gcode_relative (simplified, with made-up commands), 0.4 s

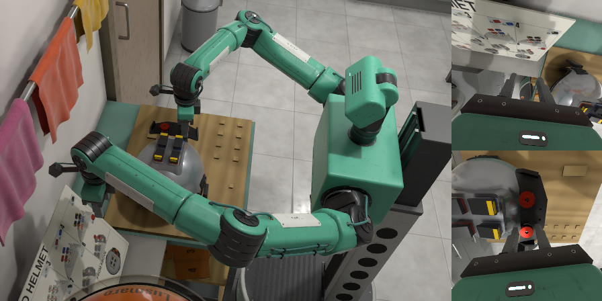R 566 -46 252, -1 0 -100, 22 -98 -1, 36. L 705 317 312, 0 0 -100, 4 -100 0, 45. Base. Camera 388 966 1350, 3 -66 -75, -98 -15 10

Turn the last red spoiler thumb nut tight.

T1 G91 G1 X-0.4 Y0.6 Z0.7 A-0.1 B0.1 C19.5 S19.9
